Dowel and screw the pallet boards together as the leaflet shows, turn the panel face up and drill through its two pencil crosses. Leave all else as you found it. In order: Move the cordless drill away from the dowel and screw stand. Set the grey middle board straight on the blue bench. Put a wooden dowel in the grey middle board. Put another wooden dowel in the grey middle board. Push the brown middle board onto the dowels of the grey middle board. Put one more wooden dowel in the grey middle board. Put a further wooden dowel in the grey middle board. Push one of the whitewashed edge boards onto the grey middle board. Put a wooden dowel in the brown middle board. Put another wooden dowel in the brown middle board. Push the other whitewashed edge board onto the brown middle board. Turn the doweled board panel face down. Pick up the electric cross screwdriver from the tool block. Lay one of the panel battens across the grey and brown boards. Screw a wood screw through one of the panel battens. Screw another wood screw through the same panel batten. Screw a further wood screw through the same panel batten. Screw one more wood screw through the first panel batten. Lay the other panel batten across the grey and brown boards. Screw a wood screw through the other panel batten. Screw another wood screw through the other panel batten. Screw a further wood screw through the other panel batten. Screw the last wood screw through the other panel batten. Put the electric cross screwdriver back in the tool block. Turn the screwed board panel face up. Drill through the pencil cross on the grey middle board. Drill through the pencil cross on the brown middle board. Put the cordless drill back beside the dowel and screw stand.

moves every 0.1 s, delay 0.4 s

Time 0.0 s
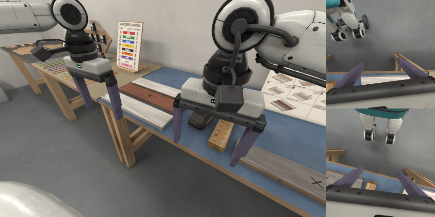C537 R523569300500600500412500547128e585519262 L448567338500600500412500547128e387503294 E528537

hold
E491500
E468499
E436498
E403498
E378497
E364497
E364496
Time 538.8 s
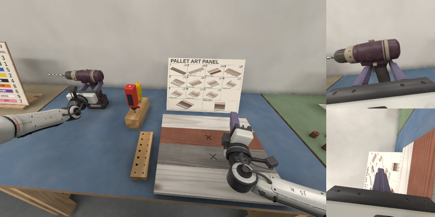C540 R572590352532500595500600500000e616579253 L402589419501499600600500499059e394552287 E500540

hold
hold
hold
hold
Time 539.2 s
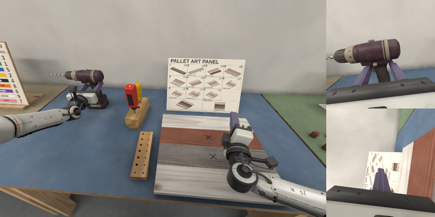C540 R572590352532500595500600500000e616579253 L402589419501499600600500499059e394552287 E500540

hold
hold
hold
hold
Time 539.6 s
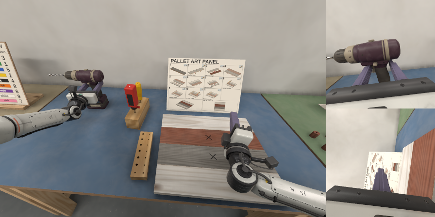C540 R572590352532500595500600500000e616579253 L402589419501499600600500499059e394552287 E500540

hold
hold
hold
hold
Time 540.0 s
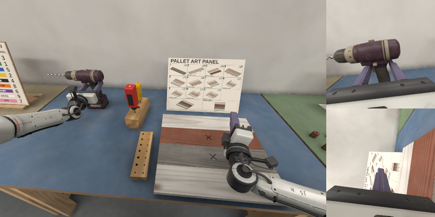C540 R572590352532500595500600500000e616579253 L402589419501499600600500499059e394552287 E500540

hold
hold
hold
hold
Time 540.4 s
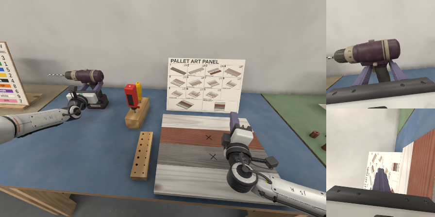C540 R572590352532500595500600500000e616579253 L402589419501499600600500499059e394552287 E500540

hold
hold
hold
hold
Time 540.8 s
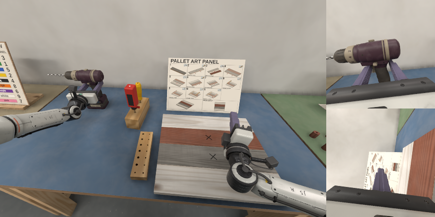C540 R572590352532500595500600500000e616579253 L402589419501499600600500499059e394552287 E500540

hold
hold
hold
hold
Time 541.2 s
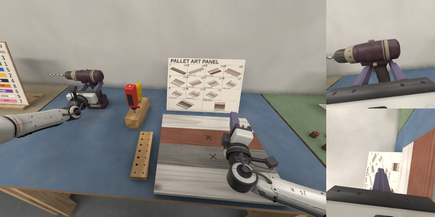C540 R572590352532500595500600500000e616579253 L402589419501499600600500499059e394552287 E500540

hold
hold
hold
hold
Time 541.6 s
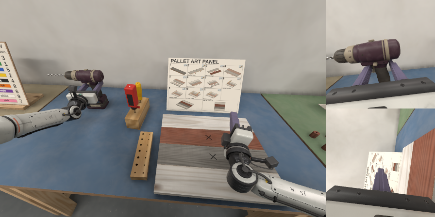C540 R572590352532500595500600500000e616579253 L402589419501499600600500499059e394552287 E500540

hold
hold
hold
hold
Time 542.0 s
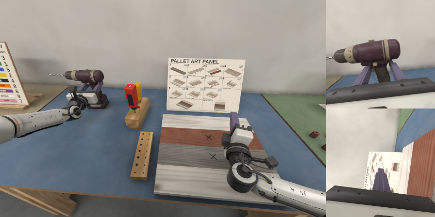C540 R572590352532500595500600500000e616579253 L402589419501499600600500499059e394552287 E500540

hold
hold
hold
hold
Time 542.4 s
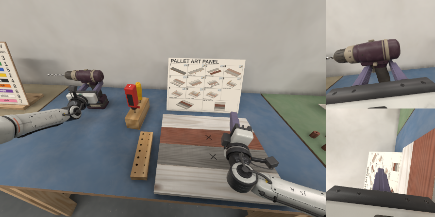C540 R572590352532500595500600500000e616579253 L402589419501499600600500499059e395552287 E500540

hold
hold
hold
hold
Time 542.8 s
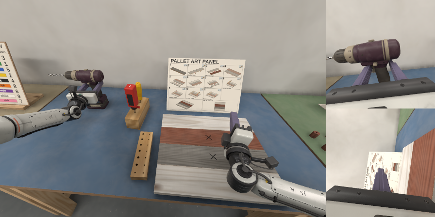C540 R572590352532500595500600500000e616579253 L402589419501499600600500499059e395552287 E500540

hold
hold
hold
hold
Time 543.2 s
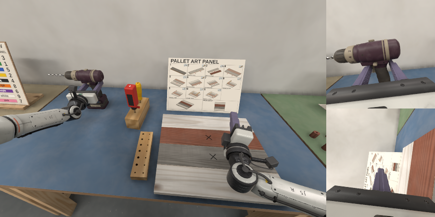C540 R572590352532500595500600500000e616579253 L402589419501499600600500499059e395552287 E500540

hold
hold
hold
hold
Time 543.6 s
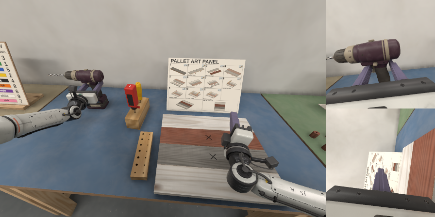C540 R572590352532500595500600500000e616579253 L402589419501499600600500499059e395552287 E500540

hold
hold
hold
hold
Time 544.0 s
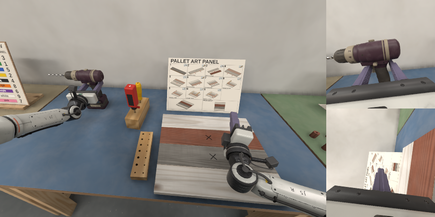C540 R572590352532500595500600500000e616579253 L402589419501499600600500499059e395552287 E500540

hold
hold
hold
hold
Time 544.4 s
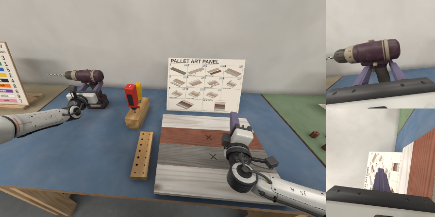C540 R572590352532500595500600500000e616579253 L402589419501499600600500499059e395552287 E500540

hold
hold
hold
hold
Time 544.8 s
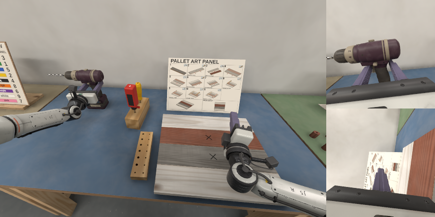C540 R572590352532500595500600500000e616579253 L402589419501499600600500499059e395552287 E500540

hold
hold
hold
hold
